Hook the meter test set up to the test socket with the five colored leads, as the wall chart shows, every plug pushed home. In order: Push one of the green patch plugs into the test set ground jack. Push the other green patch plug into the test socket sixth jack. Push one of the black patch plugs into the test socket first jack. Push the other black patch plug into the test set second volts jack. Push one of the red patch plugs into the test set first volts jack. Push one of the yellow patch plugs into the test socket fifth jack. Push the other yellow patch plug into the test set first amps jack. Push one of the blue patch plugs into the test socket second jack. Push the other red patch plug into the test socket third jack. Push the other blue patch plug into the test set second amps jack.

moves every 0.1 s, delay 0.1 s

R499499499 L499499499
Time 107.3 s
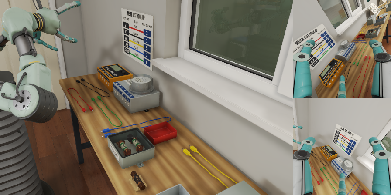C527 R422537490535509593591519464142t500418647i571541647m429541647e426575386 L369573571595514472472500404142t500582647i571459647m429459647e255603594

B503503505
B512512519
B523524538
B533535555
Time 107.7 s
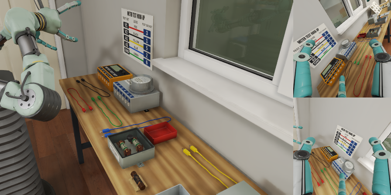C527 R422537498530509595593519469142t500418647i571541647m429541647e431575398 L365572577596515477477501403142t500582647i571459647m429459647e250603598

B538543565
B541546569
B538543565
B532535555
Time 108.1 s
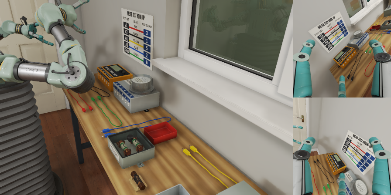C527 R418537541515510598597519484142t500418647i571541647m429541647e442575433 L350574609599515492492499400142t500582647i571459647m429459647e235603606

B522524539
B511512520
hold
hold
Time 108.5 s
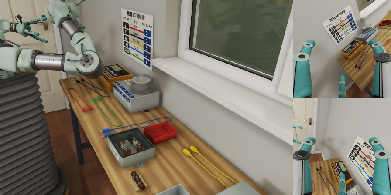C527 R412537561506510599598518493142t500418647i571541647m429541647e447575462 L338574623599514501501500400142t500582647i571459647m429459647e221602611

hold
hold
hold
hold
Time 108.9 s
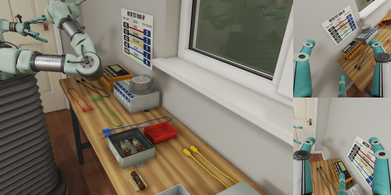C527 R413537560506509599598519493142t500418647i571541647m429541647e447575462 L338573622599515502502500400142t500582647i571459647m429459647e222603611

hold
hold
hold
hold
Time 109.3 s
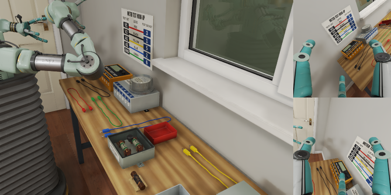C527 R413537560506509599598519493142t500418647i571541647m429541647e447575463 L338573622599514501501500400142t500582647i571459647m429459647e222603611

hold
R501501497495500500500t500503500i497498500m503498500 Lt500497500i497502500m503502500
R505504492490501499500t500512500i490494500m510494500 Lt500488500i490506500m510506500
R513508479484504499500i490494500m510494500 Lt500488500i490506500m510506500
R521512466480507499500t500510499i491495499m509495499 Lt500490500i491505500m509505500
